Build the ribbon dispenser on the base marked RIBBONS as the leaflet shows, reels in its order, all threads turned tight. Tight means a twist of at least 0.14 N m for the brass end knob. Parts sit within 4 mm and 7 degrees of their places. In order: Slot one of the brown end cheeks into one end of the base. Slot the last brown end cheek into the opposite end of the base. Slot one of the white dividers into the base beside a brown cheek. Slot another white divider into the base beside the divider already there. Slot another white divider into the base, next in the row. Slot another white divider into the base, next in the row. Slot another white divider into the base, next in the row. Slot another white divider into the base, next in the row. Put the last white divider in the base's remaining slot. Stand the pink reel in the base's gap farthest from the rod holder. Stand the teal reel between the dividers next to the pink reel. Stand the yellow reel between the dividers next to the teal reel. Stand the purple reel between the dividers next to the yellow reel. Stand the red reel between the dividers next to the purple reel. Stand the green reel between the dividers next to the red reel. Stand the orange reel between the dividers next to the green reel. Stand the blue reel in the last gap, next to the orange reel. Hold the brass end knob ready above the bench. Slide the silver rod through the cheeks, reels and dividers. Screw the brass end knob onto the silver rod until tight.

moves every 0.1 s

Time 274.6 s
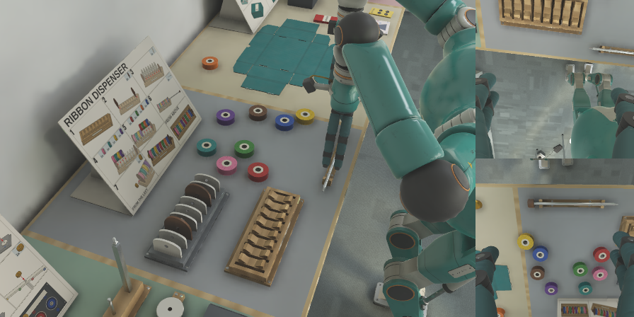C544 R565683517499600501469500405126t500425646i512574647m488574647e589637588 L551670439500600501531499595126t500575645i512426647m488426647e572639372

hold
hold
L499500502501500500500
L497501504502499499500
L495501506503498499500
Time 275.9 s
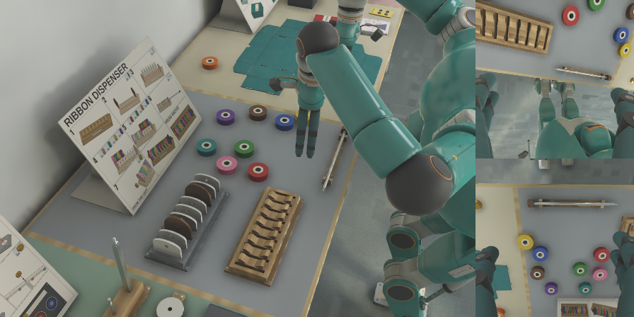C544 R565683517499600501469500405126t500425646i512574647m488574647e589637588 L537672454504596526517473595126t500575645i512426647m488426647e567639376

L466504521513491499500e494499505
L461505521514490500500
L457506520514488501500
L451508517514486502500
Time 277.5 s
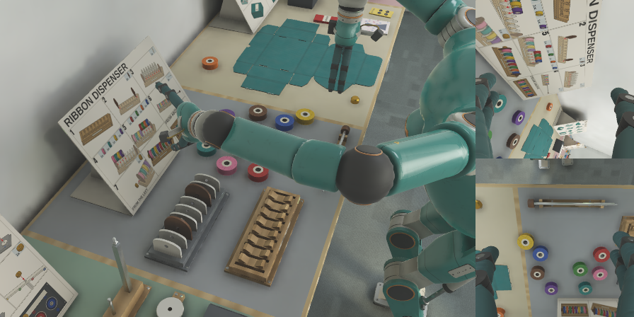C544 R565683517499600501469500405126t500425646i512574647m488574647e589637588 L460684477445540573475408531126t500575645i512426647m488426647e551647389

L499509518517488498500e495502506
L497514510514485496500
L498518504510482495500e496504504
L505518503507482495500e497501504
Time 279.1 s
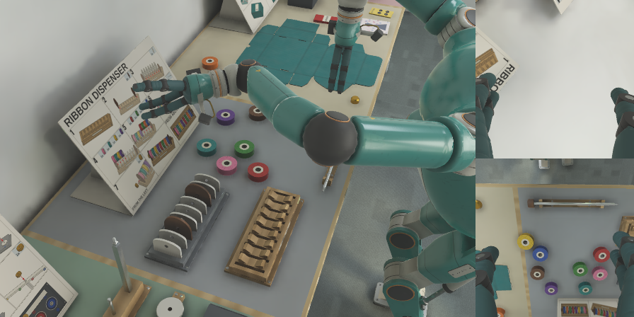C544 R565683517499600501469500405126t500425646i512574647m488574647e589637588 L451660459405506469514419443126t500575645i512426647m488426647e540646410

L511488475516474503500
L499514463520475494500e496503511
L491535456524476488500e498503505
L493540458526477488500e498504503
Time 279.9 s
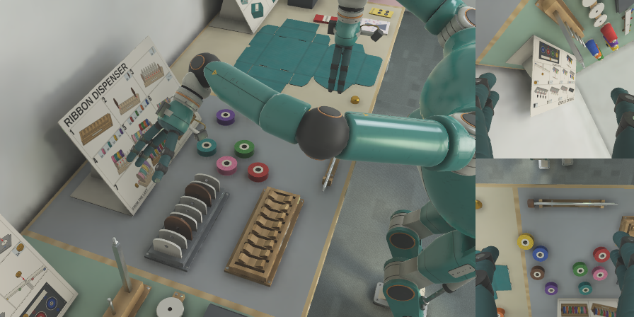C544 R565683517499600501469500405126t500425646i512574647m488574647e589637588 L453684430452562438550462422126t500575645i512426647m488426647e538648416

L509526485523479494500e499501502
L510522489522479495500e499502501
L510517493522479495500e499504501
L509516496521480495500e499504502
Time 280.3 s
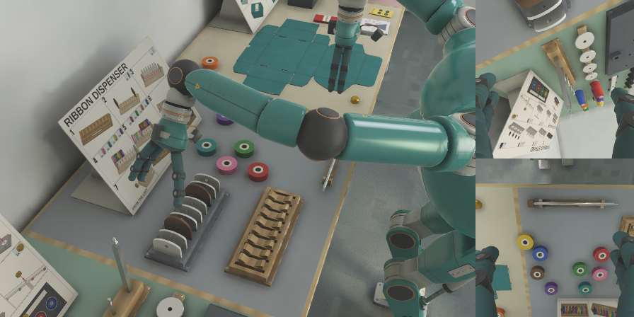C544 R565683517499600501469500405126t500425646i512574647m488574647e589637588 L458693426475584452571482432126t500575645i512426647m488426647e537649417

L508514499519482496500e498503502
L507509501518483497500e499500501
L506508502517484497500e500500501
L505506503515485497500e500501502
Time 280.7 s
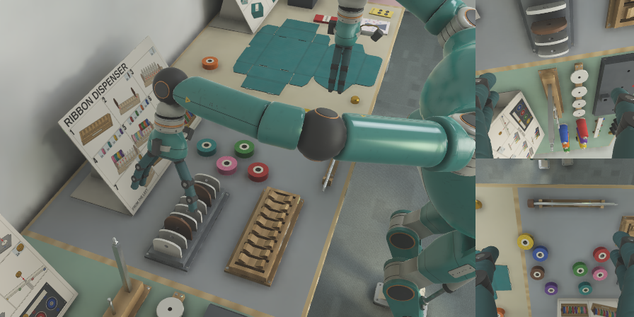C544 R565683517499600501469500405126t500425646i512574647m488574647e589637588 L461698427490595471586494449126t500575645i512426647m488426647e537650417

L503504504514486498500e499501502
L502501504513487498500
L502501504512489498500
L502501504510490499500
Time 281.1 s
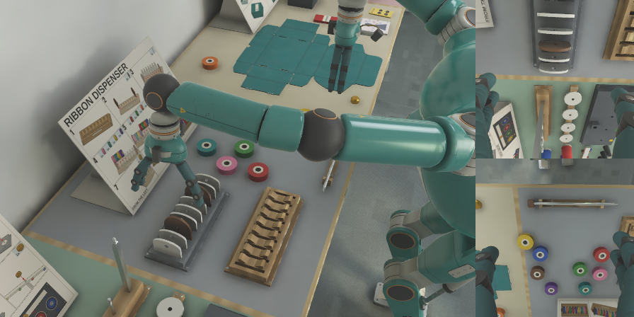C544 R565683517499600501469500405126t500425646i512574647m488574647e589637588 L462699430496599486593499463126t500575645i512426647m488426647e536651418

L501500503509491499500
L500499503508493499500
L500499503506495499500
Re500500499 L500499502504496499500e500497502
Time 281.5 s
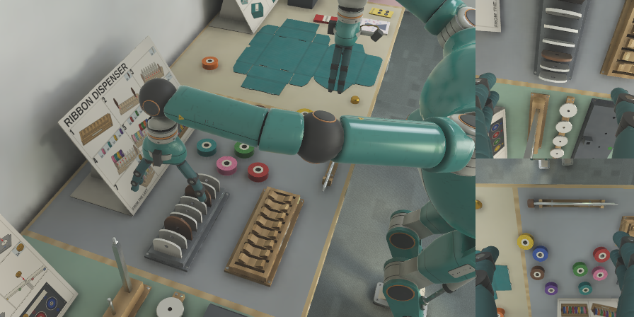C544 R565683517499600501469500405126t500425646i512574647m488574647e589637588 L463698431498600498597501474126t500575645i512426647m488426647e536652418

L500499502503497500500
L500499501502498500500
hold
hold
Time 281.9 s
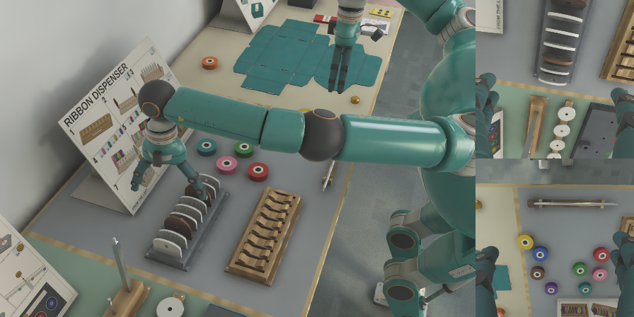C544 R565683517499600501469500405126t500425646i512574647m488574647e589637588 L463698432499600501597502477126t500575645i512426647m488426647e536651418

hold
R503502511500509500500 L500505500t500495500i500505500m500505500
R507504523500519500500 L500510500t500488500i500512500m500512500
R511506535500527500500 L500512500t500488500i500512500m500512500
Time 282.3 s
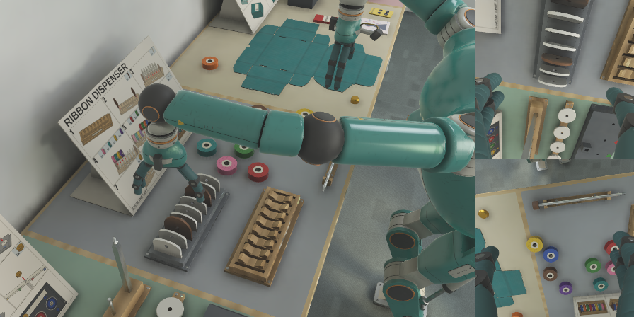C544 R567684524499600500452500412126t500425646i512574647m488574647e592637592 L463701432499600501597502476115t500567646i512435647m488435647e536652417

R513507542500533500500 L500512500t500490500i500511500m500511500
R513508546500537499500 L501513500t500493500i500510500m500510500
R513508546500538499500e541501532 L500512500t500495500i500504500m500504500
R514508546501537500500 L500511500t500495500i500504500m500504500
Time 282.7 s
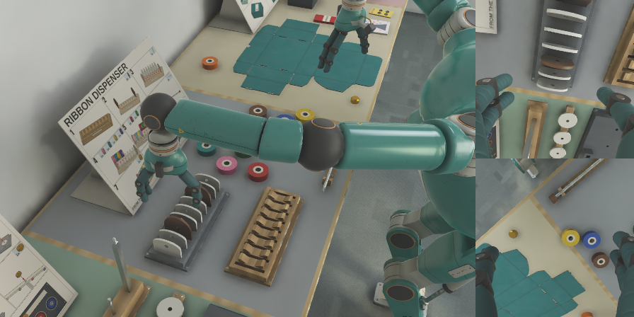C544 R572687544500600500413500450126t500425646i512574647m488574647e608638607 L463706432499600501597502477097t500558646i512444647m488444647e536654415

R514507546501537500500 L501510500t500502500
R514508546500537499500 L500507500t500491501i500512500m500512500
R513508546500537499500 Lt500498500i500502500m500502500
R513508546501537500500 Lt500493500i500504500m500504500
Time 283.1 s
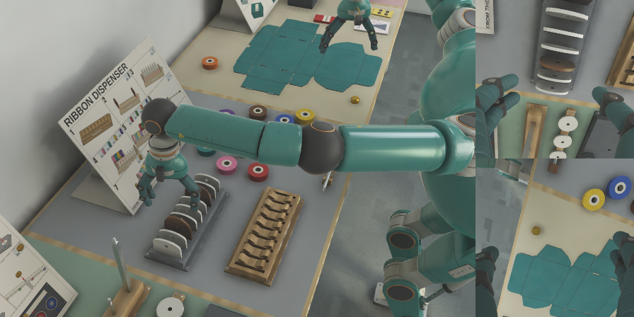C544 R578691564500600500400500504126t500425646i512574647m488574647e627641618 L463709432499600501597502476086t500553647i512450647m488450647e536656414

R514507546501537500500 Lt500501499i500496500m500496500
R514507545500537500500
R514508546500537500500
R513507546501537500500
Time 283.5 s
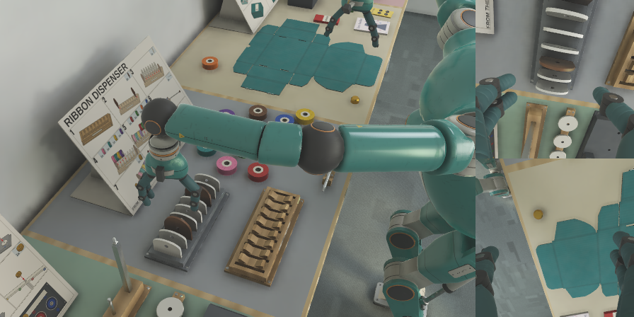C544 R583693581500600499414500551126t500425646i512574647m488574647e646646622 L463709432499600501597502476089t500554646i512448647m488448647e536656414

R513507546501537500500
R513507545500537499500
R513507543500535500500
R511506534501528500500
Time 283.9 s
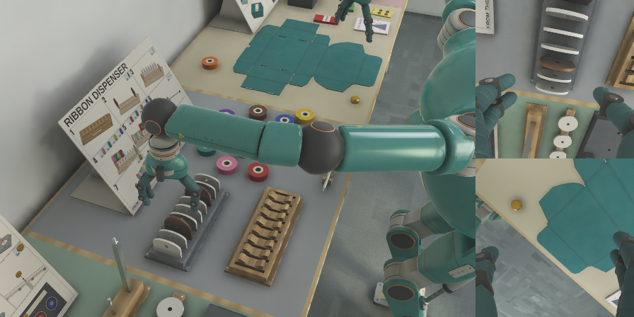C544 R590697603500600499458501591126t500425646i512574647m488574647e661649622 L463709432499600501597502476089t500554646i512447647m488447647e536656414

R507504525501520500500
R503502513501510500500
hold
R500500500500500500500
hold
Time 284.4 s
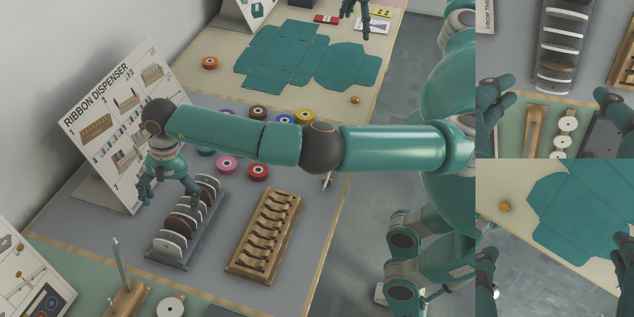C544 R591698608500600500471500596126t500425646i512574647m488574647e665649622 L463709432499600501597502477089t500554646i512447647m488447647e536656414

L500502500
L501511501
L502521502
L502525502501500499500
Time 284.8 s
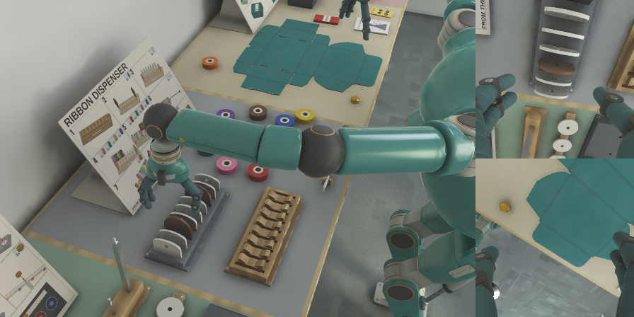C544 R591698608500600500471500596126t500425646i512574647m488574647e665649622 L463713432499600501597501477089t500554646i512447647m488447647e536657413

L501522502
L501514501
hold
hold
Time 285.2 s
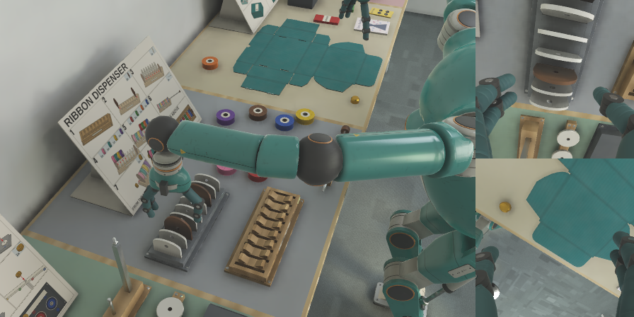C544 R591698608500600500471500596126t500425646i512574647m488574647e665649622 L464719433499600501597501477089t500554646i512447647m488447647e536660412

hold
L500509501500499500500
L499518501501499500500
L499524500e499509500
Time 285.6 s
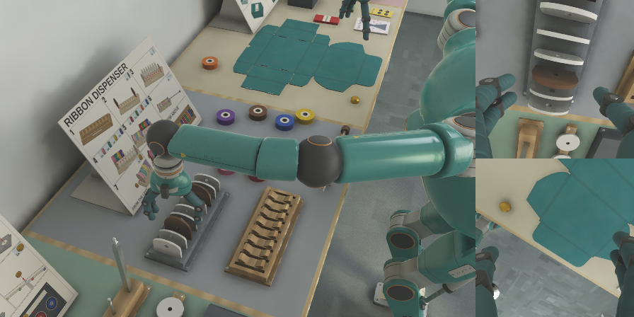C544 R591698608500600500471500596126t500425646i512574647m488574647e665649622 L464723433499600502597501478089t500554646i512447647m488447647e536662412

L500525499e500508499
L500522500
L500517500
L500509500
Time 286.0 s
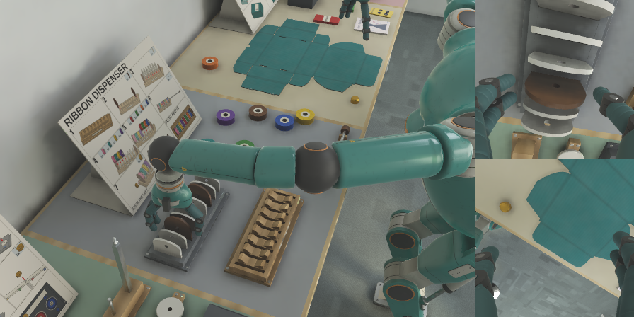C544 R591698608500600500471500596126t500425646i512574647m488574647e665649622 L463732433500600502597501478089t500554646i512447647m488447647e535666412

hold
hold
hold
Lt500488500i500517500
hold
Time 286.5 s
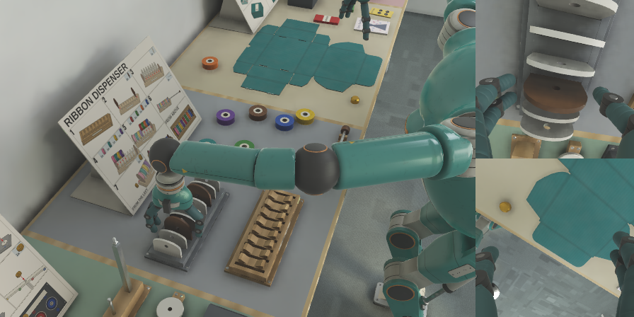C544 R591698608500600500471500596126t500425646i512574647m488574647e665649622 L463733433499600502597501478086t500552646i512450647m488447647e535666412

hold
hold
Lt500494499i500506499
Lt500491498i500509498
Lt500489497i500512497
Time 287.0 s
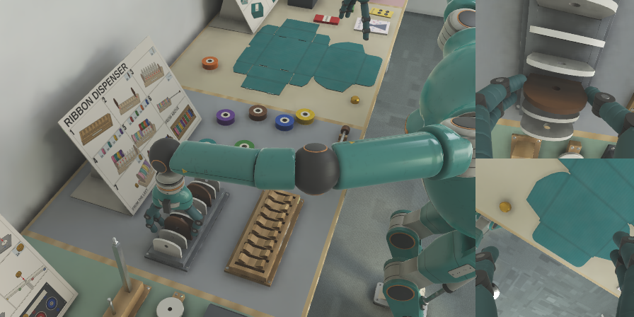C544 R591698608500600500471500596126t500425646i512574647m488574647e665649622 L463733433499600502597501478072t500543645i512460647m488447647e535666412

Lt500489497i500515497
Lt500489498i500518496
Lt500490500i500521497
hold
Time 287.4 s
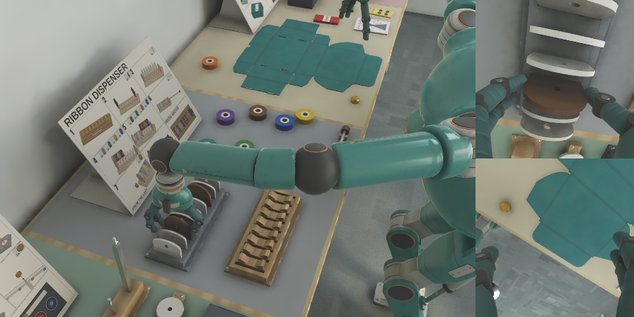C544 R591698608500600500471500596126t500425646i512574647m488574647e665649622 L463733433499600502597501478071t500543644i512462646m488447647e535666412

hold
L500487500500499500500
L501472500
L505458498
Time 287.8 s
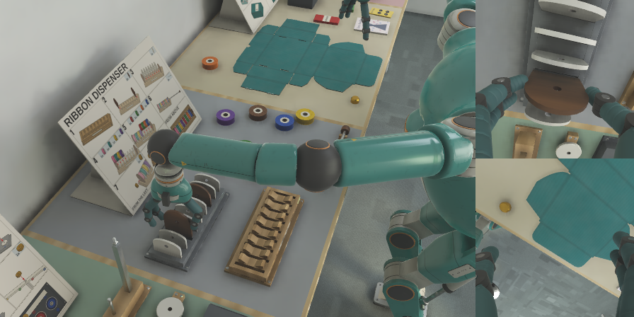C544 R591698608500600500471500596126t500425646i512574647m488574647e665649622 L463727433499600502598501478071t500543645i512462646m488447647e536663411

L511453494
Re501500500 L525465486e518474466
L539482478500501499500e527478451
L547494474
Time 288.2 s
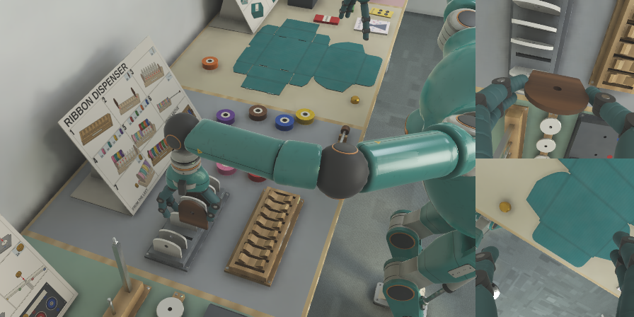C544 R591698608500600500471500596126t500425646i512574647m488574647e665649622 L476713426499600502597501477071t500543645i512463646m488447647e543653397

L549498473500500499500
L550500473
L550502473499501498500
L544512476499501496500
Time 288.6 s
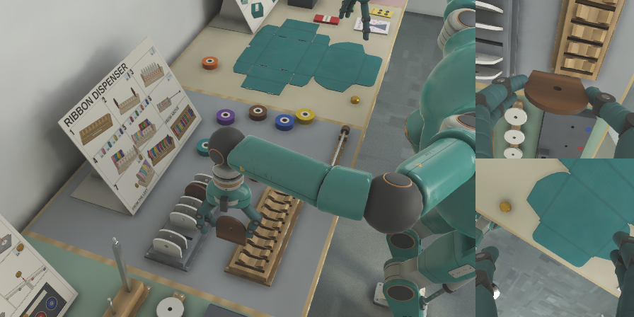C544 R591698608500600500471500596126t500425646i512574647m488574647e665649622 L498713414500600501597500477071t500543645i512463646m488447647e560651377

L535523481499500495500
L520528489499500495500
L508527496499500496500
L501517500499500497500
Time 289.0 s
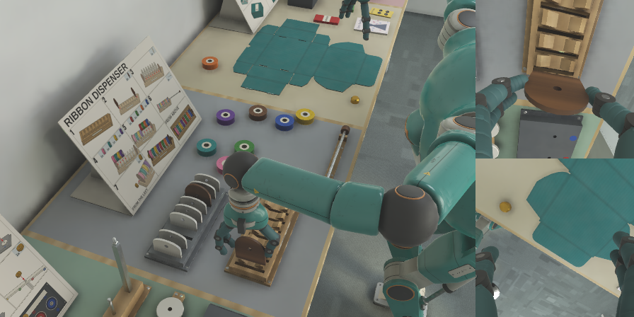C544 R591698608500600500471500596126t500425646i512574647m488574647e665649622 L505723410506600499597494477071t500543645i512463646m488447647e565653372

L500506500
hold
hold
L498505500499499500500
